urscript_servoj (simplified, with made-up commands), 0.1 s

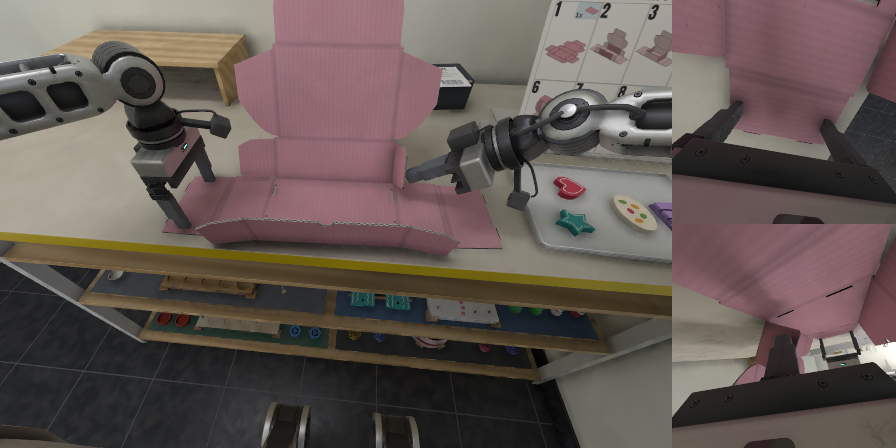R joints 107 49 -124 104 -44 24 -49, 493 -96 57, 27 72 -64, -94 35 0, 0. L joints 88 59 -92 101 88 -87 -47, 447 288 15, 0 0 -100, -100 -2 0, 108. Torso joints 342. Base. Head 5 50. Camera 115 6 361, 64 6 -76, 9 -100 0
right: servoj([1.8733, 0.8592, -2.1591, 1.8127, -0.7739, 0.4229, -0.8613])
right: rq_move(255)
left: servoj([1.5370, 1.0264, -1.6042, 1.7600, 1.5421, -1.5133, -0.8144])
left: rq_move(5)
set_torso([0.342])
set_base([0.000, 0.000, 0.0000])
set_head([0.0878, 0.8719])

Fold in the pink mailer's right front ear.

right: servoj([1.8759, 0.9863, -2.1536, 1.8829, -0.7869, 0.4734, -0.9181])
right: rq_move(254)
left: servoj([1.5197, 1.0281, -1.6154, 1.7613, 1.5271, -1.4908, -0.8054])
set_head([0.0903, 0.8696])
